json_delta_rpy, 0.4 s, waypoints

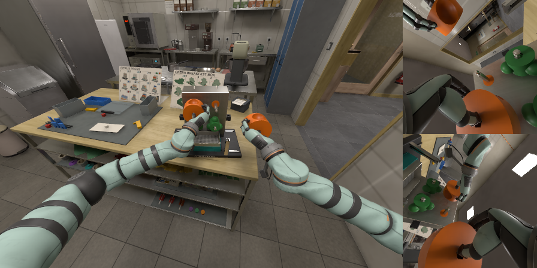R 565 -165 257, 98 -18 -11, 21 85 49, 33, tips 13 13 104, 18 58 105, 3 58 105. L 688 26 251, 99 17 -3, -16 87 -47, 33, tips 9 -12 104, 13 -57 105, 2 -57 105. Base. Camera 158 2 548, 78 3 -63, 3 -100 -1

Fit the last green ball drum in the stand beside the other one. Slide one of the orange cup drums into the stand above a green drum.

{"right": {"position": {"x": -0.3, "y": 0.3, "z": 0.7}, "rotation": {"roll": -0.2, "pitch": -0.1, "yaw": 0.0}, "grip": 0.22, "thumb": {"thumb_x": 1.1, "thumb_y": 33.2, "thumb_z": -10.1}, "index": {"index_x": -1.6, "index_y": -22.6, "index_z": -8.3}, "middle": {"middle_x": 0.8, "middle_y": -12.3, "middle_z": -5.6}}, "left": {"position": {"x": 3.9, "y": 0.3, "z": 0.9}, "rotation": {"roll": 0.1, "pitch": 0.0, "yaw": 0.0}, "grip": 0.22, "thumb": {"thumb_x": 1.3, "thumb_y": -34.9, "thumb_z": -10.8}, "index": {"index_x": 3.3, "index_y": 24.4, "index_z": -9.4}, "middle": {"middle_x": 1.5, "middle_y": 11.1, "middle_z": -4.1}}, "base": {"forward": 0.0, "left": -0.1, "turn_left": 0.0}}
